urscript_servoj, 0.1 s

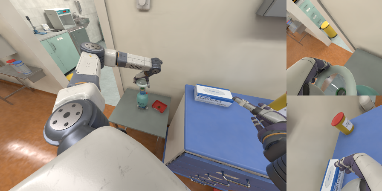R joints 97 43 -94 143 -156 86 12, 499 -48 1275, 64 75 -19, 68 -66 -33, 96, tips 15 -12 123, 21 106 124, 4 106 125, -13 107 122, -28 104 102. L joints 95 65 -112 98 63 -98 134, 501 478 1038, 0 -1 -100, 15 -99 1, 96, tips 15 11 123, 21 -109 123, 4 -98 126, -12 -100 122, -28 -97 106. Torso joints 820. Base. Head 46 48. Camera 105 56 1530, 46 49 -74, 72 -69 0
servoj([1.6951, 0.7451, -1.6433, 2.4871, -2.7249, 1.5016, 0.2041]) # right
rq_move(0) # right
set_thumb([0.015, -0.012, 0.123]) # right
set_index([0.021, 0.106, 0.124]) # right
set_middle([0.004, 0.106, 0.125]) # right
set_ring([-0.013, 0.107, 0.122]) # right
set_little([-0.028, 0.104, 0.102]) # right
servoj([1.6625, 1.1263, -1.9507, 1.7049, 1.1042, -1.7089, 2.3365]) # left
rq_move(0) # left
set_thumb([0.015, 0.011, 0.123]) # left
set_index([0.021, -0.109, 0.123]) # left
set_middle([0.004, -0.098, 0.126]) # left
set_ring([-0.012, -0.100, 0.122]) # left
set_little([-0.028, -0.097, 0.106]) # left
set_torso([0.820])
set_base([0.000, 0.000, 0.0000])
set_head([0.8097, 0.8318])

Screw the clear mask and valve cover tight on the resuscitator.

servoj([1.6948, 0.7425, -1.6434, 2.4839, -2.7243, 1.5016, 0.2037]) # right
servoj([1.7073, 1.2659, -2.0086, 1.8676, 0.8958, -1.4762, 1.9534]) # left
rq_move(32) # left
set_thumb([0.016, -0.020, 0.125]) # left
set_index([0.020, -0.086, 0.128]) # left
set_middle([0.004, -0.091, 0.126]) # left
set_ring([-0.012, -0.101, 0.122]) # left
set_little([-0.028, -0.100, 0.105]) # left
set_base([0.000, 0.000, 0.0002])
set_head([0.8074, 0.8299])
